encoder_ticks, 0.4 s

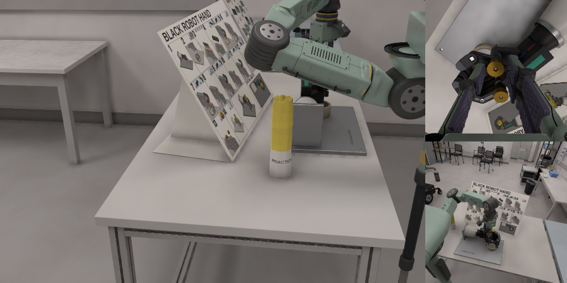R joints -7 105 62 123 62 104 104, 412 -296 185, 1 0 -100, 73 69 0, 32. Torso joints 620. Base. Camera 512 1155 609, 15 -89 -43, -99 -16 -2
1964,3247,2756,3443,2753,3228,3234,32,620,0,0,2048

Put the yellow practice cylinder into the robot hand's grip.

1874,3263,2663,3434,2677,3255,3170,72,619,0,0,2048
